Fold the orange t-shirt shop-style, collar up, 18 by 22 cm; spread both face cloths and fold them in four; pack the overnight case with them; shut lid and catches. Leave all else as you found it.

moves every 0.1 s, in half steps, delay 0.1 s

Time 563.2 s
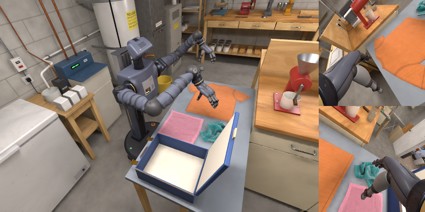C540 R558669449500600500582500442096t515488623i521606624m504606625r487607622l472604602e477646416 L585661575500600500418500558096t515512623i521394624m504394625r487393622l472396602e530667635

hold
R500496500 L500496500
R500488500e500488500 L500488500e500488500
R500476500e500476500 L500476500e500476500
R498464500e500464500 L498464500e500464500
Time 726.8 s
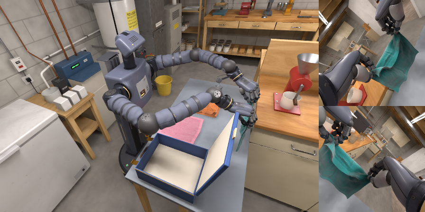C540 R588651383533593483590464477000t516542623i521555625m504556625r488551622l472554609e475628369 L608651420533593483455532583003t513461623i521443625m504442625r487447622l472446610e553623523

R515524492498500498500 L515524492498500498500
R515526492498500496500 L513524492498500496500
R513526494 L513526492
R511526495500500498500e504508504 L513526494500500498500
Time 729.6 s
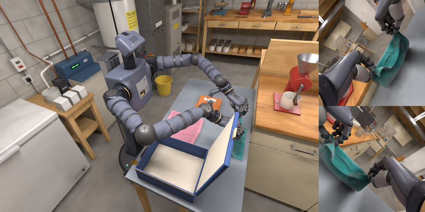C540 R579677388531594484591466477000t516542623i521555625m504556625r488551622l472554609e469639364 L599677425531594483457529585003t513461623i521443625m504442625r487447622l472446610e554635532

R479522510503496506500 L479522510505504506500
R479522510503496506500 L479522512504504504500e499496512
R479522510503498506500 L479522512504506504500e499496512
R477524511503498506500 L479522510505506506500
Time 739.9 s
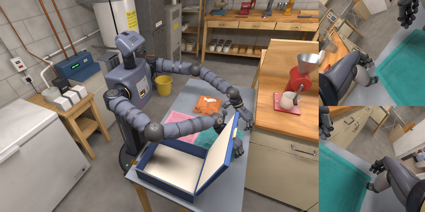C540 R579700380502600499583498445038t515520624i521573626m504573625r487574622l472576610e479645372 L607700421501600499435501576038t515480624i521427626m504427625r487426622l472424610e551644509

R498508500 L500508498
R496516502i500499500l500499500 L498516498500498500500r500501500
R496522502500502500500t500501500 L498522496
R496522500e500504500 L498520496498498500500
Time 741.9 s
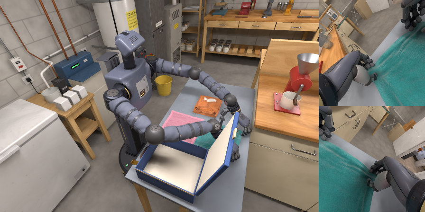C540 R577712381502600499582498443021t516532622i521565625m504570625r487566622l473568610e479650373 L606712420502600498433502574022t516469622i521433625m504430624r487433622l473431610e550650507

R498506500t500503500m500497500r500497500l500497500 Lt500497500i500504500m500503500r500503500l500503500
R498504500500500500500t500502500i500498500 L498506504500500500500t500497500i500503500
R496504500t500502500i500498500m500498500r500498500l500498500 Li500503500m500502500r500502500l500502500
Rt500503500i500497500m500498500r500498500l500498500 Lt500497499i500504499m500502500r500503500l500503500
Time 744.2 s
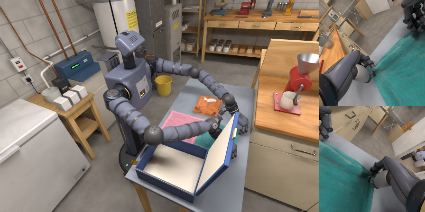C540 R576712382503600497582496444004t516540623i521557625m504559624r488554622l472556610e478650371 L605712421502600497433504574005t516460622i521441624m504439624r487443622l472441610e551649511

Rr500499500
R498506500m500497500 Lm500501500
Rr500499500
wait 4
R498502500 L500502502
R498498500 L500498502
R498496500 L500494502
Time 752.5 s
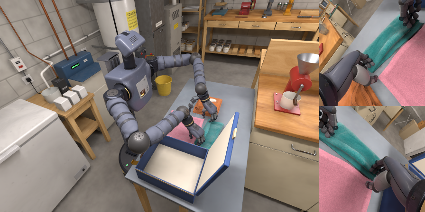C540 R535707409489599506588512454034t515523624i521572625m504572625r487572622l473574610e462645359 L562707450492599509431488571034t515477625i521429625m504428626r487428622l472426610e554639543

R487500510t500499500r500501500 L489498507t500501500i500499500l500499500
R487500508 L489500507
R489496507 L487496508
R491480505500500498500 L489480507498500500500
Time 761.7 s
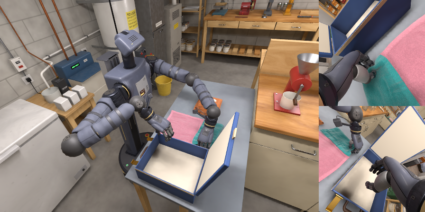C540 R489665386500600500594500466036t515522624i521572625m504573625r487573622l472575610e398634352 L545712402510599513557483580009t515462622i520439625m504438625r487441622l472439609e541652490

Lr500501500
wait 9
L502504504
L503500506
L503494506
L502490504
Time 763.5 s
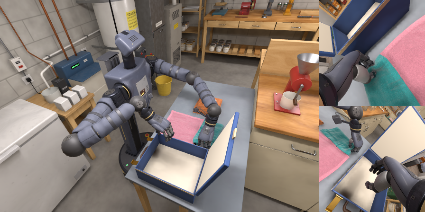C540 R489665386500600500594500466036t515522624i521572625m504573625r487573622l472575610e398634352 L546709403509599513557484580008t516462622i521439625m504439624r487442622l472440609e543650491

L505480509496500502500
L507476511494500505500
L510472513493500507500
L510472515493500507500
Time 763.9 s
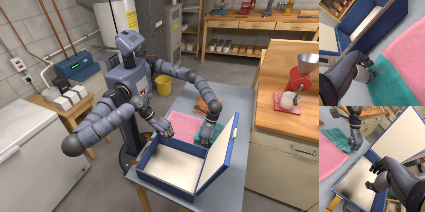C540 R489665386500600500594500466036t515522624i521572625m504573625r487573622l472575610e398634352 L547705405508599511558487581008t516462622i521439625m504439624r487442622l472440609e544649494

L512470517493500505500
L510470517493500505500
L510472517493498505500
L512476519493498507500
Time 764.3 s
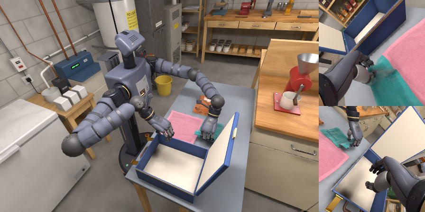C540 R489665386500600500594500466036t515522624i521572625m504573625r487573622l472575610e398634352 L549699408504600505558494581008t516462622i521439625m504439624r487442622l472440609e547648500

L514478519491500507500l500501500
L517482522491500507500
L515486524491500507500
L517490526489500507500
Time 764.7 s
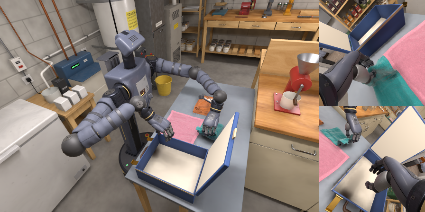C540 R489665386500600500594500466036t515522624i521572625m504573625r487573622l472575610e398634352 L552694411499600498558502582008t516462622i521439625m504439624r487442622l472441609e550649506

L517490526489500507500e510506533
L517488526491500507500
L517490524491500507500
L517494524491500509500
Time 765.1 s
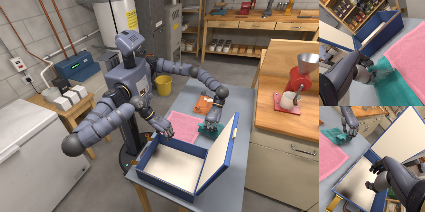C540 R489665386500600500594500466036t515522624i521572625m504573625r487573622l472575610e398634352 L555691417494599490557511581008t516461622i521439625m504439624r487442622l472441609e552650514

L517498526491500507500
L517502526491500507500
L517504524491500507500
L517508526491500507500
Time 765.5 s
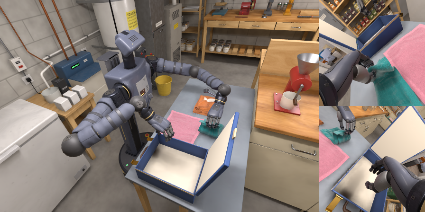C540 R489665386500600500594500466036t515522624i521572625m504573625r487573622l472575610e398634352 L558691422488598483556520580007t516461622i521439625m504439624r487442622l472441609e552654520

L517508526491500507500
L517510526491498507500
L517510522491498507500
L515512522491500505500
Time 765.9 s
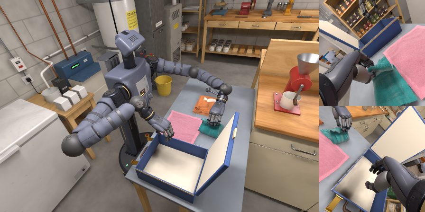C540 R489665386500600500594500466036t515522624i521572625m504573625r487573622l472575610e398634352 L562692427484596476555529579007t516461622i521439625m504439624r487442622l472441609e552658526

L514514520493500505500
L512518517494500505500e497510512
L510522515496500504500e497508510
L510524513496500502500
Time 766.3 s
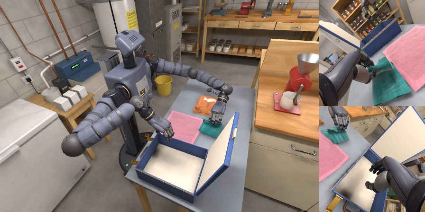C540 R489665386500600500594500466036t515522624i521572625m504573625r487573622l472575610e398634352 L565695431480594471553535577007t516461622i521439625m504439624r487442622l472441609e551661529

L508524513494500503500
L508524513494500505500
L510524513494500505500
L510524513494500503500
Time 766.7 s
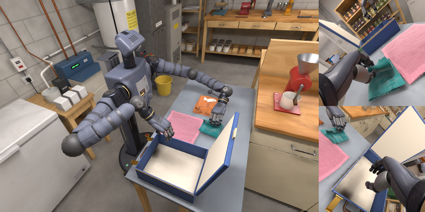C540 R489665386500600500594500466036t515522624i521572625m504573625r487573622l472575610e398634352 L567701434478592468552539576007t516461622i521439625m504439624r487442622l472441609e550665531

L508524513496500502500
L508522513496500502500
L505514507
hold
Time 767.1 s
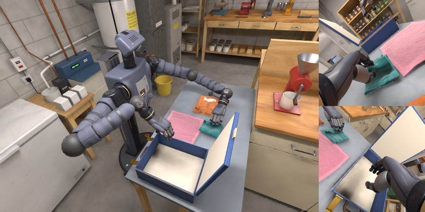C540 R489665386500600500594500466036t515522624i521572625m504573625r487573622l472575610e398633352 L568705436476590464551543574007t516461622i521439625m504439624r487442622l472441609e549668532

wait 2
Lt501493498i500506498m501503499
Lt502481492i500512496m501506498
L500498500t504471485i499518493m501509497
Lt504471484i499519492m500509496r500501500
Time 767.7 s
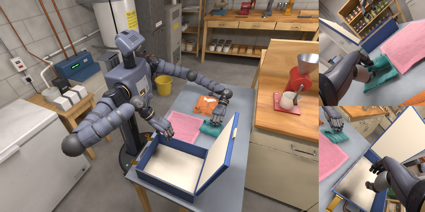C540 R489665386500600500594500466036t515522624i521572625m504573625r487573622l472575610e398634352 L569706437476590464551543574005t516459622i521439625m504440624r487442622l472441609e548668532

L500496502506500497500t504471484m500510496r500502500l500501500
L500496502513500492500t504474486i500518493m500509496
L502496502515500488500t503480491i500515495m500507498r500502500
L502496502515500488500t502482493i499514496l500501500
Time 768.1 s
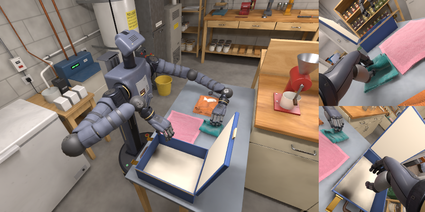C540 R489665386500600500594500466036t515522624i521572625m504573625r487573622l472575610e398633352 L569706437479593470553537576004t516458621i521439625m504440624r487444622l472442609e549667532

L502496502517500488500t501488496i499510497m501504499r500499500l500499500
L500496502517500488500t500501500i499502499m501499500r500494500l500495500
L500496500515500490500t499511502i500496500m500495500r500491499l500492500e508470497
L500496502515498490500i500497500m500496500r500494500
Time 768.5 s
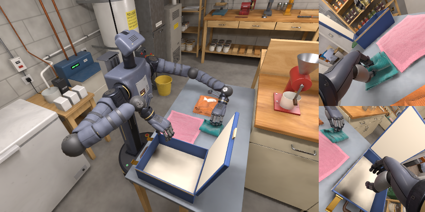C540 R489665386500600500594500466036t515522624i521572625m504573625r487573622l472575610e398633352 L569705438487597481556523580006t516461623i521439625m504440625r487441622l472439609e551662531

L502494502517500488500t499515501i500492500m500492500r500492500l500492500
L500496502517500488500t500507500i500496500m500496500r500496500l500496500
L500498502515500488500t500505500i500495500m500496500r500495500l500495500
L502500504515500490500t500502500m500497500r500496500l500496500
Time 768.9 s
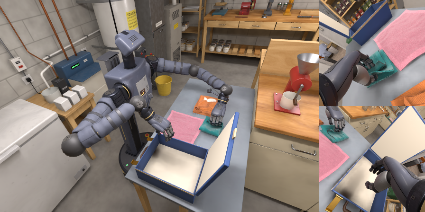C540 R489665386500600500594500466036t515522624i521572625m504573625r487573622l472575610e398633352 L570704439495600493556509582027t515474624i521433625m504433625r487433622l472431609e552656530

L503498506515500490500r500497500
L503500506517500488500t500502500i500498500m500497500r500498500l500497500
L505500506517500488500r500499500
L505500506515500490500
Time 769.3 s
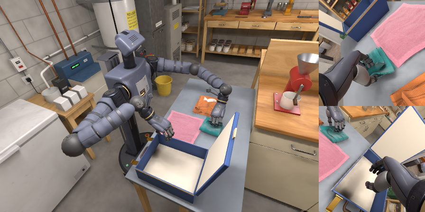C540 R489665386500600500594500466036t515522624i521572625m504573625r487573622l472575610e398633352 L571704440503600504556494582032t515476624i521430625m504429625r487429622l472427609e553653528

L507500509509500495500
L507500511t500501500i500499500r500499500
L510500515
L508500515
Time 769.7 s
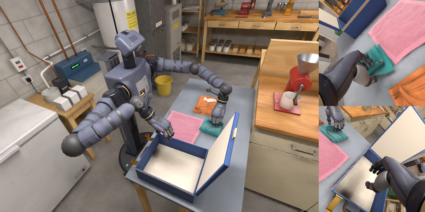C540 R489665386500600500594500466036t515522624i521572625m504573625r487573622l472575610e398633352 L573704442507599510556488582033t515477624i521429625m504429625r487428622l472426609e553651526

L510500515
L510500513
L510500513
L510500513
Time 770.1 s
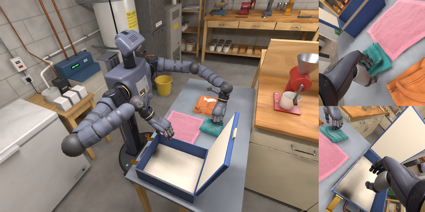C540 R489665386500600500594500466036t515522624i521572625m504573625r487573622l472575610e398633352 L575704446507599510556488582034t515477624i521429625m504429625r487428622l472426609e553651528

L510498513
L510498515t500501500m500499500l500499500
L510500515
L508498513
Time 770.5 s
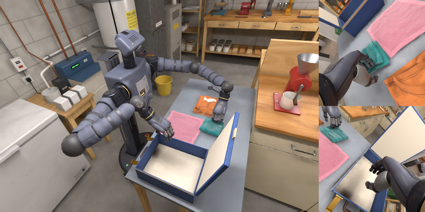C540 R489665386500600500594500466036t515522624i521572625m504573625r487573622l472575610e398633352 L577704449507599510556488582034t514478624i521429625m504428625r487428622l472426609e553651530

L505480509498500500500
L505462507496500500500
L505454506496500502500e503474510
L505454506496500502500
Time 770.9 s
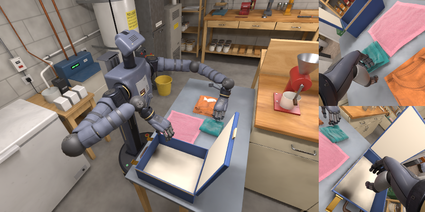C540 R489665386500600500594500466036t515522624i521572625m504573625r487573622l472575610e398633352 L578699450506599508556490582035t514478624i521429625m504428625r487428622l472425609e554650533

L505452506496500502500
L503454506496500502500
L503454506496500502500
L503456506496500504500
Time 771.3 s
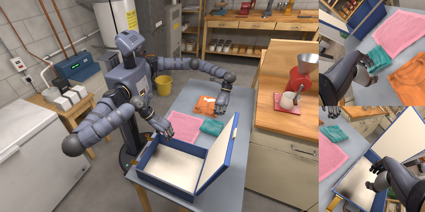C540 R489665386500600500594500466036t515522624i521572625m504573625r487573622l472575610e398634352 L579689452504600505556493582035t514478624i521429625m504428625r487428622l472425609e554645534

L502472504498500502500
L502492502
hold
hold
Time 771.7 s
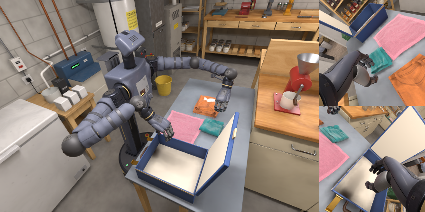C540 R489665386500600500594500466036t515522624i521572625m504573625r487573622l472575610e398634352 L579684452503600504557495582035t514478624i521429625m504428625r487428622l472425609e554643535

B499500500
B490500499
B475500498
B462500496
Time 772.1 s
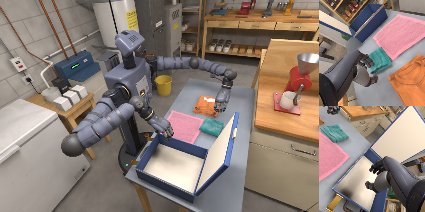C540 R487665386500600500594500466036t515522624i521572625m504573625r487573622l472575610e397634353 L578685453503600505557495582035t514478624i521429625m504428625r487428622l472425609e553643535

B456500495
B460500495
B473500497
B489500499
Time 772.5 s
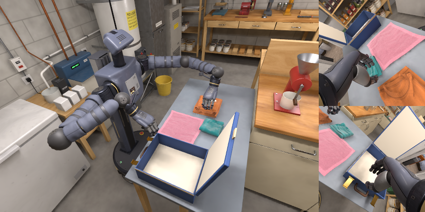C540 R467664395501600499594499465036t515522624i521572625m504573625r487573622l472575610e377634362 L559684460504600504558495581035t514478624i521429625m504428625r487428622l472425609e536643542

hold
R508504497
hold
hold
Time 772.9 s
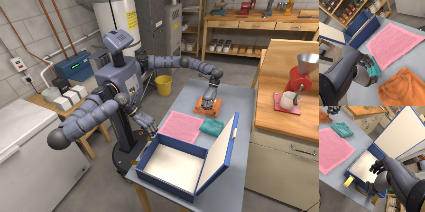C540 R469665394500600500594500465036t515522624i521572625m504573625r487573622l472575610e377634362 L560685459503600504558495581035t514478624i521429625m504428625r487428622l472425609e536643542

hold
hold
hold
R500494500e500494500 L500494500e500494500
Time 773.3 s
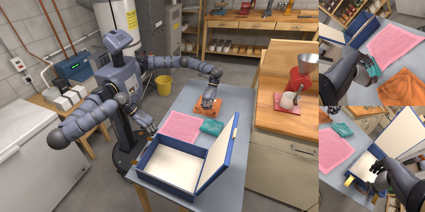C540 R469665394500600500594500465036t515522624i521572625m504573625r487573622l472575610e377634362 L560685459503600504558495581035t514478624i521429625m504428625r487428622l472425609e536643542

R498480500e500480500 L498480500e500480500
R498464500e500464500 L498462500e500464500
R500452500e500454500 L500452500e500454500
R500444502e504452500 L500446502e500452500
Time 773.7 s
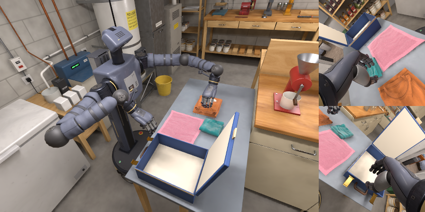C540 R469659394500600500594500465036t515522624i521572625m504573625r487573622l472575610e377630362 L560679459503600504558495581035t514478624i521429625m504428625r487428622l472425609e536639542

R500446502e504456500 L500448502e500454500
R500458500e500460500 L500458500e500460500
R500466500e500464500 L500464500e500464500
R500468500e500466500 L500468500e500466500
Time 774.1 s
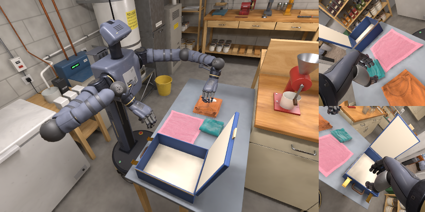C540 R469649395500600500594500465036t515522624i521572625m504573625r487573622l472575610e378620362 L560669460503600504558495582035t514478624i521429625m504428625r487428622l472425609e536629542

R500476500e498468500 L500474500e500468500
Re496478500 Le500480500
hold
R500500500
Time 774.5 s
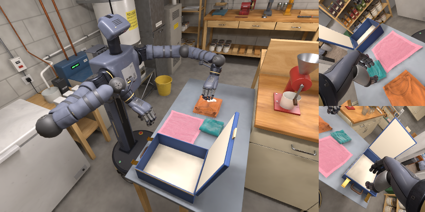C540 R469645395500600500594500465036t515522624i521572625m504573625r487573622l472575610e377614362 L560664460503600504558495581035t514478624i521429625m504428625r487428622l472425609e536623542

hold
hold
R513508511t500499500i500501500 L487506506500488500500
R527518521 L473512509498476500500
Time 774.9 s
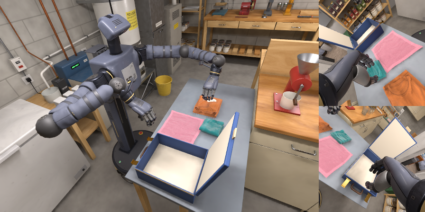C540 R470646395500600500594500465036t515522624i521572625m504573625r487573622l472575610e379613362 L559665460503600504555495583035t514478624i521429625m504428625r487428622l472425609e536623544

R531522529 L467518514498472500500
R533522528500502500500 L467518514498472500500
R531522527 L465516512498470500500
R531524525 L465516510498470500500i500499500r500499500
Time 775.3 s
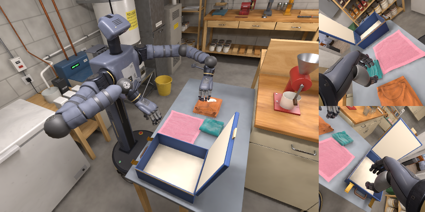C540 R476650400500600500593500464037t515521624i521573625m504573625r487573622l472575610e387613360 L553668462503600504539496592035t514478624i521429625m504428625r487428622l472425609e535625553

R531522525 L465516510498472500500
R531522525 L465516512498472500500
R533522524 L465516512498472500500
R531524525500502500500 L467518512498472500500
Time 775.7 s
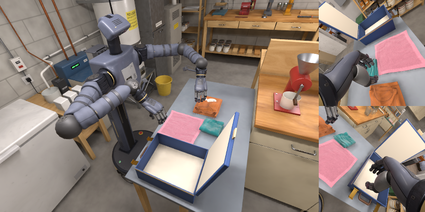C540 R483655406500600500593500464037t515521624i521573625m504573625r487573622l472575610e399613358 L545672464502600503518497598036t514478624i521428625m504428625r487427622l472425609e533626562

R529524525 L467518512498472500500e491494529
R527526527 L465516510498472500500t501501500
R521528528 L465514510498470500500
R515532528500502498500 L467516512498470500500
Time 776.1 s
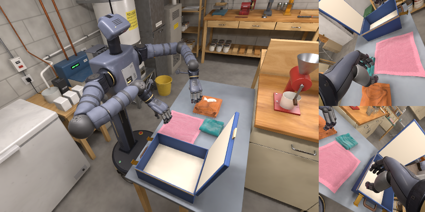C540 R489661411500600500593500463037t515521624i521573625m504573625r487573622l472575610e411614359 L538676467502600502497498600036t515479624i521428625m504428625r487427622l472425609e531625568

R513534527e539512506 L467518512498472500500
R511536529e541510507 L465518512498472500500
R509536529500502500500 L465516512498470500500
R509536529 L467516510498470500500m500499500l500499500
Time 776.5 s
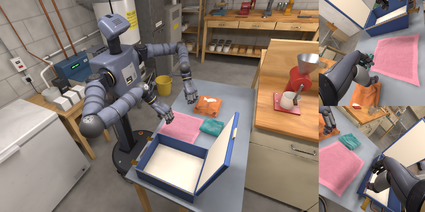C540 R492668417501600500593499462037t515521624i521573625m504573625r487573622l472575610e420617360 L531679469502600501476500597037t515479624i521428625m504428625r487427622l472425609e530627572

R509536529500502498500 L467518510498472500500
R509536527 L467518510498472500500
R505536526500502498500 L467518512500472500500
R503536524 L469518510500472500500
